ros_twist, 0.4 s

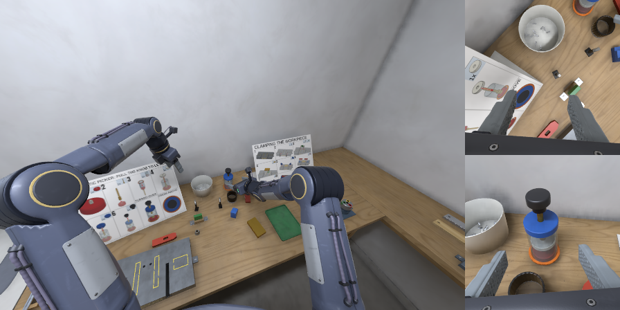R 672 26 123, 69 52 -50, 60 -80 0, 84. L 568 298 303, 23 -12 -97, -46 -89 0, 60. Base. Camera 61 7 749, 81 6 -58, 7 -100 0

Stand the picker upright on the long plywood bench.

right_twist: {linear: {x: -0.035, y: -0.027, z: 0.034}, angular: {x: 0.00, y: 0.00, z: 0.00}}
right_gripper: {position: 0.084}
left_twist: {linear: {x: 0.000, y: 0.000, z: 0.000}, angular: {x: 0.00, y: 0.00, z: 0.00}}
left_gripper: {position: 0.060}
cmd_vel: {linear: {x: 0.000, y: 0.000}, angular: {z: 0.000}}
